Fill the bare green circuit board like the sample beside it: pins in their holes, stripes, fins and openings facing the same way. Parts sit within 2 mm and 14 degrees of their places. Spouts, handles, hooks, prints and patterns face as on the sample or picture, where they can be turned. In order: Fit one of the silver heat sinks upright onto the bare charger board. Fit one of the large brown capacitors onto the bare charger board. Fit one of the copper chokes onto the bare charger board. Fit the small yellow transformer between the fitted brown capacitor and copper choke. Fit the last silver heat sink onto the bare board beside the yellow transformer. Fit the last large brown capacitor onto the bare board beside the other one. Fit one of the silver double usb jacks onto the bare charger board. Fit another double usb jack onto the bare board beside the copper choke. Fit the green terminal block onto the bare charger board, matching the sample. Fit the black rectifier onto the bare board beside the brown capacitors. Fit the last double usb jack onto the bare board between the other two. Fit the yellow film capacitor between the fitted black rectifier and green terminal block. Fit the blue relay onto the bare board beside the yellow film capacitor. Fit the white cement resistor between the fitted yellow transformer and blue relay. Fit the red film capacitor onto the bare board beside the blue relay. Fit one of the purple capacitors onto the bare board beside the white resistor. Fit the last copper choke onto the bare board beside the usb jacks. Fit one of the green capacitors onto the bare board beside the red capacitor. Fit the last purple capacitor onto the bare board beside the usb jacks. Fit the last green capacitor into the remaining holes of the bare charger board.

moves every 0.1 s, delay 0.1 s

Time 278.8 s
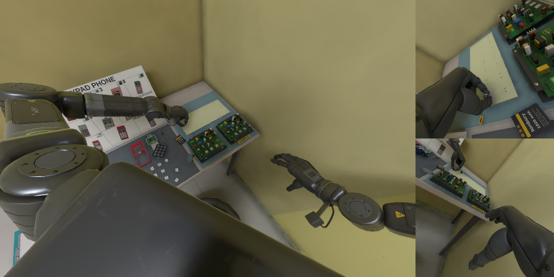C558 R568630291488595527463470588096t515488623i521606624m504606625r487607622l472604602e628532231 L465649367502600501429502430000t516464624i518444625m506455563r490457556l478459551e389562313 E526557

Li502521490
hold
L500499500500501501500t503481493i501516493
L500498500500507501500t501493498i500506498
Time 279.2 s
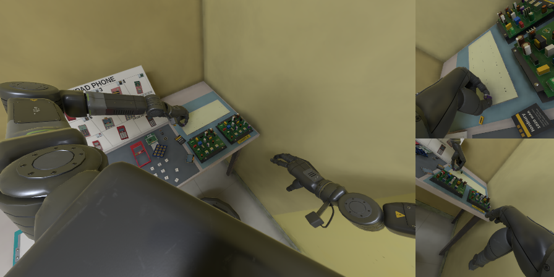C558 R568630291488595527463470588096t515488623i521606624m504606625r487607622l472604602e628532231 L465649367501600500428500430000t516464624i518444625m506455563r490457556l478459551e390562314 E526557

L499497500500512500500t501500500i501500500
L499497500500511500500t501501500i502499500
L499498500500506500500t500501500i501498500
L500498499500504500500t499501500i500498500
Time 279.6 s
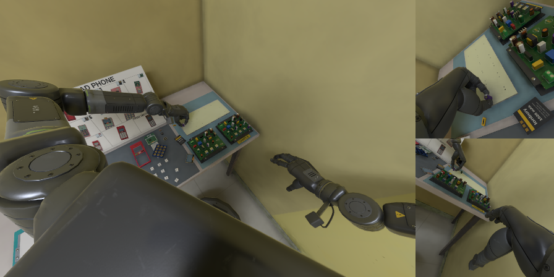C558 R568630291488595527463470588096t515488623i521606624m504606625r487607622l472604602e628532231 L465649367500600500420500440004t517467625i517442625m506455563r490457556l478459551e390561314 E526557

L500499498500503500500t499503499i500497500
L499500498500502500500
L498500498i500499500m500501503r500501502l500501501
L498499498i499499500m500501506r500500504l500501504
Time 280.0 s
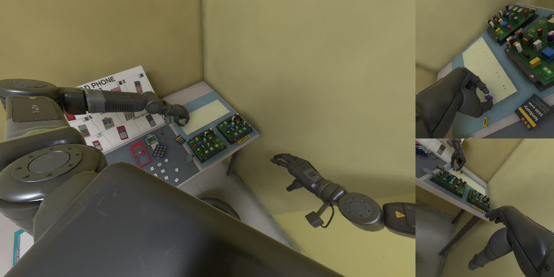C558 R568630291488595527463470588096t515488623i521606624m504606625r487607622l472604602e628532231 L464648367500600500417500444008t516469624i518439625m506455563r490457556l478459551e390560314 E526557

L498498497i498499500m500500506r500500504l500501503
L498497497m500501505r500500503
L498497498i499500500l501500502
L498497498r500501502
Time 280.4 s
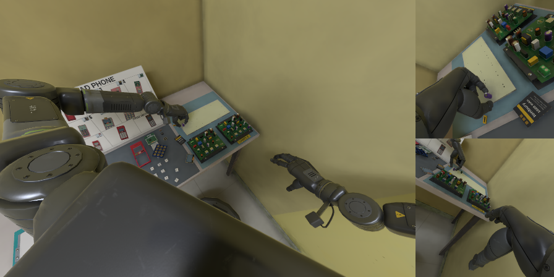C558 R568630291488595527463470588096t515488623i521606624m504606625r487607622l472604602e628532231 L463648366500600500417500444010t515470624i516436625m506456570r490458561l478460554e389560313 E526557

L498497498
Li500504499l500501501
L499499499r500501501
Li501506499
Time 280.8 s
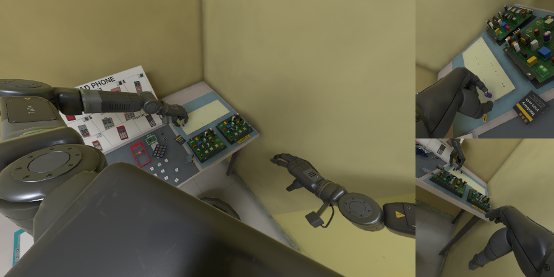C558 R568630291488595527463470588096t515488623i521606624m504606625r487607622l472604602e628532231 L463647365500600500417500444010t515470624i515434626m506457571r490459563l478460557e388559313 E526557

Li501507499
hold
Li501508498
hold
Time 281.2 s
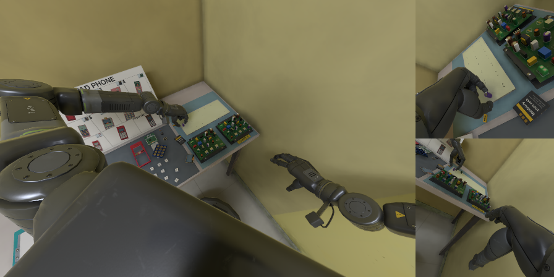C558 R568630291488595527463470588096t515488623i521606624m504606625r487607622l472604602e628532231 L463647365500600500417501444010t515470624i516434626m506457571r490459563l478461557e388559313 E526557

Li501509497
hold
hold
Li501509498
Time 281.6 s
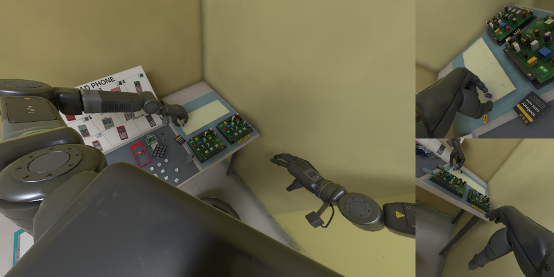C558 R568630290488595527463470588096t515488623i521606624m504606625r487607622l472604602e628532231 L463647366501600500417501444010t515470624i516435625m506457571r490459563l478461557e388559313 E526557

hold
Li501510498
hold
hold
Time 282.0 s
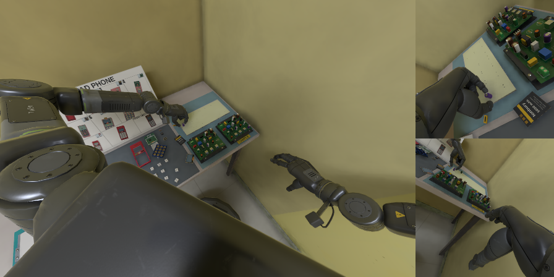C558 R568630291488595527463470588096t515488623i521606624m504606625r487607622l472604602e628532231 L463647366501600500417501444009t515470624i516436626m506457571r490459563l478461557e388559313 E526557

Li501510497
hold
Li501510497
Li501510497
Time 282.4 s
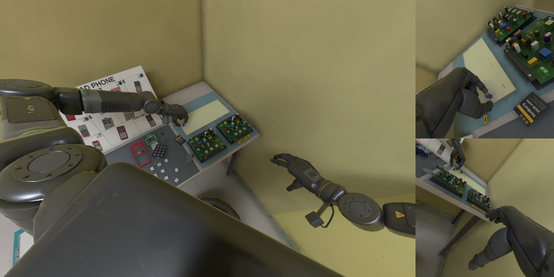C558 R568630290488595527463470588096t515488623i521606624m504606625r487607622l472604602e628532231 L463647366501600501417501444009t515470624i516436626m506457571r490459563l478461557e388559313 E526557

hold
Li501510497
hold
hold
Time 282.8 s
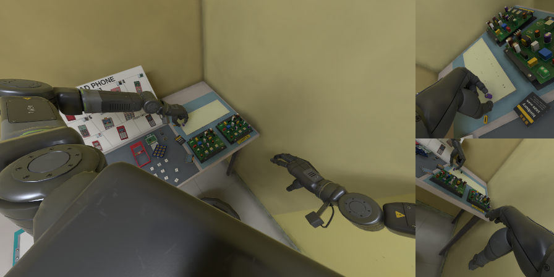C558 R568630290488595527463470588096t515488623i521606624m504606625r487607622l472604602e628532231 L463647366501600501417501444009t515470624i515437625m506457571r490459563l478461557e388559313 E526557

Li502510497
hold
Li502511497
hold
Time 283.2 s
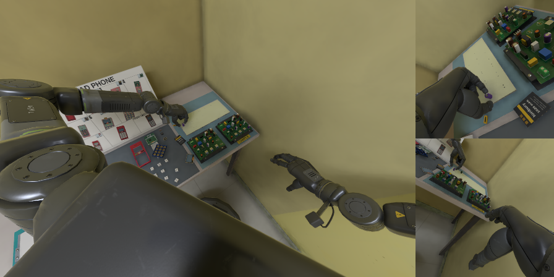C558 R568630290488595527463470588096t515488623i521606624m504606625r487607622l472604602e628532231 L463647366501600501417501444009t515470624i516437625m506457571r490459563l478461557e388559313 E526557

hold
hold
Li500507498
Li500505499
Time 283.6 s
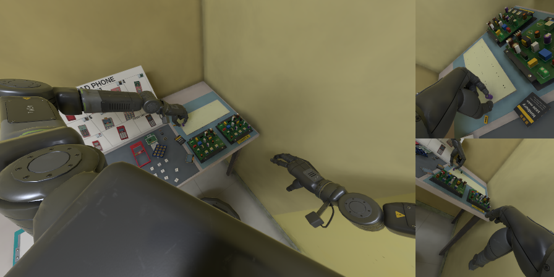C558 R568630291488595527463470588096t515488623i521606624m504606625r487607622l472604602e628532231 L463646366501600501417501444007t515470624i517441624m506457571r490459563l478461557e388559313 E526557

Li500504499
Li500503499
Li500502499
Li500501500
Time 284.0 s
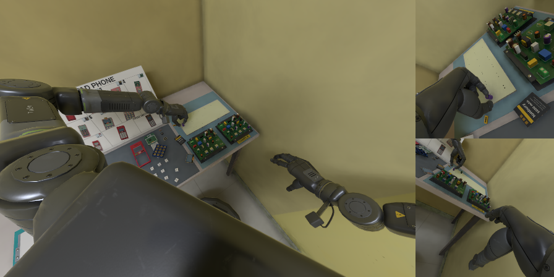C558 R568630291488595527463470588096t515488623i521606624m504606625r487607622l472604602e628532231 L463646366501600501417501444006t515470624i516442624m506457571r490459563l478461557e388559313 E526557

Li500501500
Li500501500
Li500500501
hold
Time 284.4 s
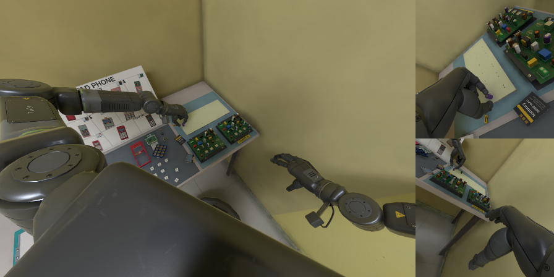C558 R568630291488595527463470588096t515488623i521606624m504606625r487607622l472604602e628532231 L463646366501600501417501444007t515470624i516440625m506457571r490459563l478461557e388559313 E526557

Li500499500
hold
L498503499499500501500
hold
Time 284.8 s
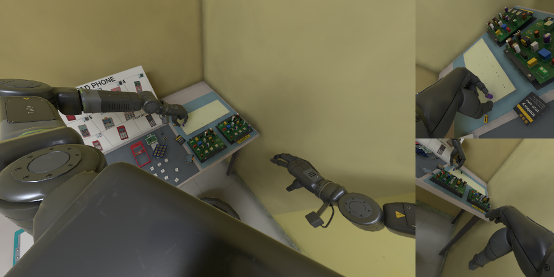C558 R568630291488595527463470588096t515488623i521606624m504606625r487607622l472604602e628532231 L463646366501600501417501444009t515470624i516437625m506457571r490459563l478461557e388559313 E526557

hold
hold
hold
hold
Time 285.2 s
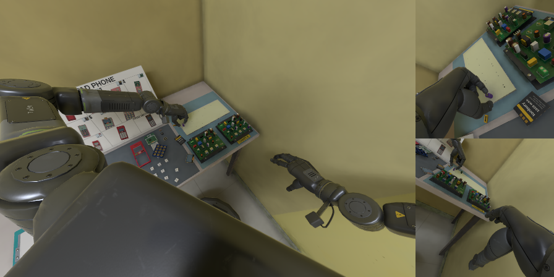C558 R568630291488595527463470588096t515488623i521606624m504606625r487607622l472604602e628532231 L463646366501600500417501444009t515470624i516436625m506457571r490459563l478461557e388559313 E526557

hold
Li501504500
hold
hold
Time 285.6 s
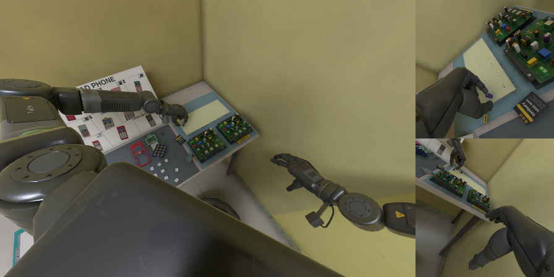C558 R568630291488595527463470588096t515488623i521606624m504606625r487607622l472604602e628532231 L463646366501600500417501444009t515470624i516436625m506457571r490459563l478461557e388559313 E526557

Li500504499
hold
L497503498
hold
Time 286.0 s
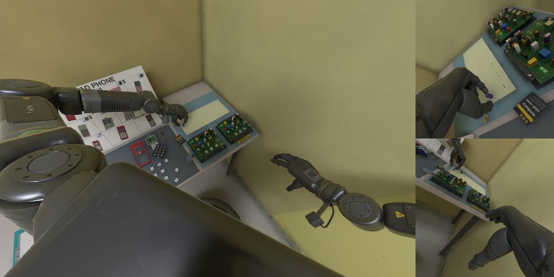C558 R568630291488595527463470588096t515488623i521606624m504606625r487607622l472604602e628532231 L463646366501600500417501444009t515470624i516437626m506457571r490459563l478461557e388559313 E526557

L496502497
L495502497
L495502497i500506498
L495502497
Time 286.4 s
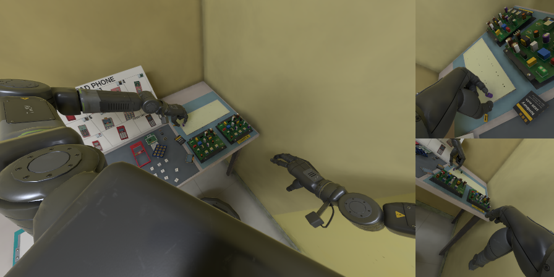C558 R568630291488595527463470588096t515488623i521606624m504606625r487607622l472604602e628532231 L462646365501600501417501444010t515470624i516435626m506457571r490459563l478461557e387559312 E526557

hold
Li501509498
hold
Li501510498
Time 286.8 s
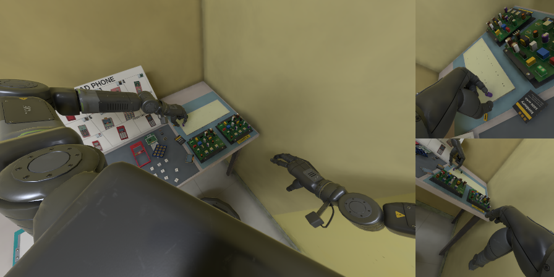C558 R568630291488595527463470588096t515488623i521606624m504606625r487607622l472604602e628532231 L462646365501600500417501444010t515470624i515434626m506457571r490459563l478461557e387559312 E526557

Li501511497
hold
Li502511497
Li502511497
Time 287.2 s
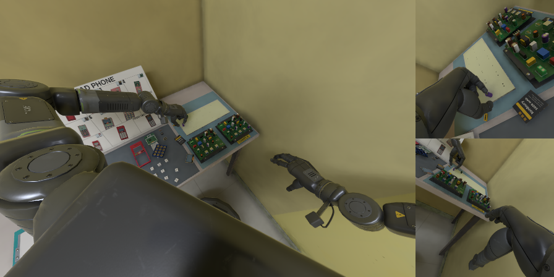C558 R568630291488595527463470588096t515488623i521606624m504606625r487607622l472604602e628532231 L462646365501600501417501444010t515470624i515435626m506457571r490459563l478461557e387559312 E526557

Li502512497
hold
hold
L496503497i501512497
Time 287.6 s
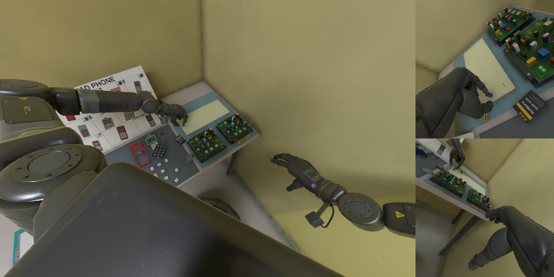C558 R568630291488595527463470588096t515488623i521606624m504606625r487607622l472604602e628532231 L462646365501600501417501444009t515470624i516436625m506457571r490459563l478461557e387559312 E526557

hold
hold
Li502511497
hold
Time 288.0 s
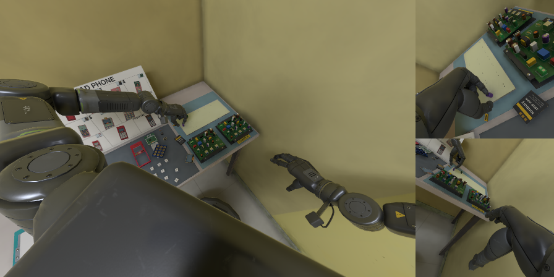C558 R568630291488595527463470588096t515488623i521606624m504606625r487607622l472604602e628532231 L462646365501600501417501444008t515471624i515438625m506457571r490459563l478461557e387559312 E526557

hold
hold
Li501510497
hold
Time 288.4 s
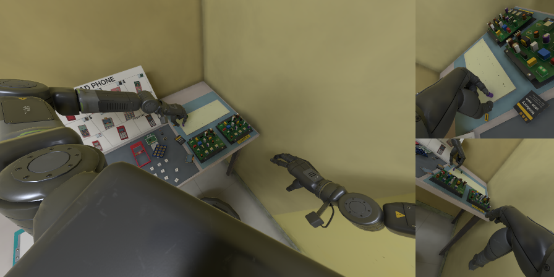C558 R568630291488595527463470588096t515488623i521606624m504606625r487607622l472604602e628532231 L462645365501600501417502444008t515470624i516438625m506457571r490459563l478461557e387559312 E526557

hold
hold
hold
Li502509497
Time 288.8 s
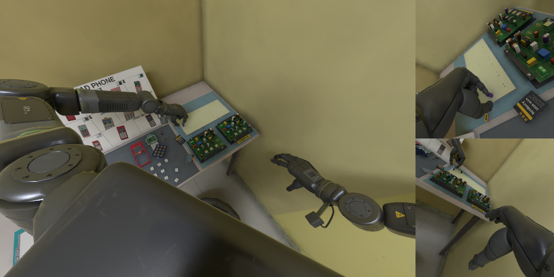C558 R568630291488595527463470588096t515488623i521606624m504606625r487607622l472604602e628532231 L462645365501600501417502444008t515470624i516438625m506457571r490459563l478461557e387559312 E526557

hold
hold
Li501509497
hold
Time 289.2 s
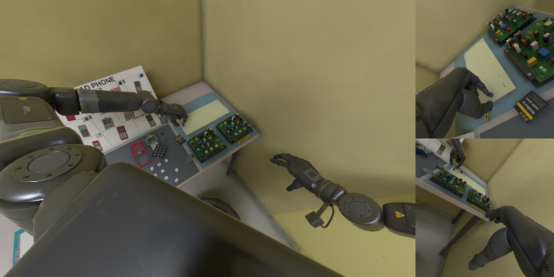C558 R568630291488595527463470588096t515488623i521606624m504606625r487607622l472604602e628532231 L462645365501600501417502444008t515470624i516438625m506457571r490459563l478461557e387559312 E526557

hold
Li501509498
hold
hold
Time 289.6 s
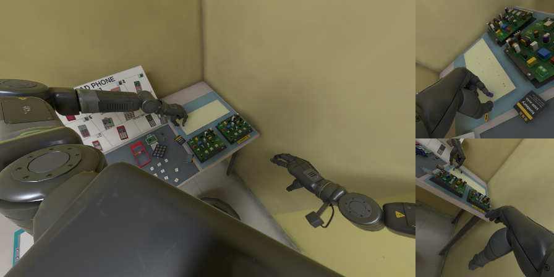C558 R568630291488595527463470588096t515488623i521606624m504606625r487607622l472604602e628532231 L462645365501600501417502444008t515470624i516438625m506457571r490459563l478461557e387559312 E526557

hold
hold
Li501509497
hold
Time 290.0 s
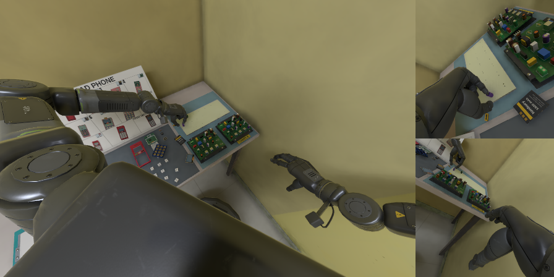C558 R568630291488595527463470588096t515488623i521606624m504606625r487607622l472604602e628532231 L462645365501600501417502444009t515470624i516438625m506457571r490459563l478461557e387559312 E526557

hold
hold
hold
Li502509498
